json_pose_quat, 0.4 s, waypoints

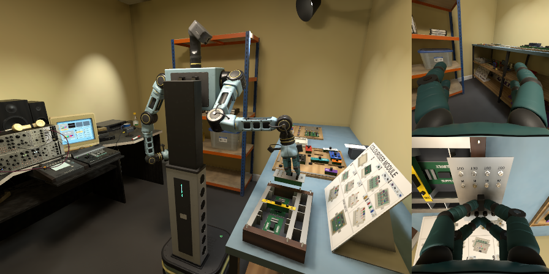R -137 -574 987, 2 -25 -97, 100 -4 3, 5, tips 18 -10 129, 19 12 130, -19 6 130, -19 -4 131. L 204 261 848, 83 -54 10, -55 -84 4, 112, tips 19 66 131, 19 -66 131, -19 -66 131, -19 66 131. Base. Camera -1056 -601 1401, 86 43 -28, 44 -90 -2
{"right": {"position": [-0.137, -0.574, 0.987], "rotation": [0.100, 0.718, 0.684, -0.081], "gripper": 0.005, "thumb": [0.018, -0.010, 0.129], "index": [0.019, 0.012, 0.130], "middle": [-0.019, 0.006, 0.130], "ring": [-0.019, -0.004, 0.131]}, "left": {"position": [0.204, 0.261, 0.848], "rotation": [0.224, 0.647, -0.179, 0.706], "gripper": 0.112, "thumb": [0.019, 0.066, 0.131], "index": [0.019, -0.066, 0.131], "middle": [-0.019, -0.066, 0.131], "ring": [-0.019, 0.066, 0.131]}, "base": [0.000, 0.000, 0.000]}

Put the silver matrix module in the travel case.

{"right": {"position": [-0.229, -0.558, 0.963], "rotation": [0.099, 0.722, 0.680, -0.081], "gripper": 0.000, "thumb": [0.019, 0.011, 0.118], "index": [0.019, -0.019, 0.110], "middle": [-0.019, -0.024, 0.108], "ring": [-0.019, 0.027, 0.107]}, "left": {"position": [0.205, 0.260, 0.848], "rotation": [0.225, 0.648, -0.179, 0.706]}}
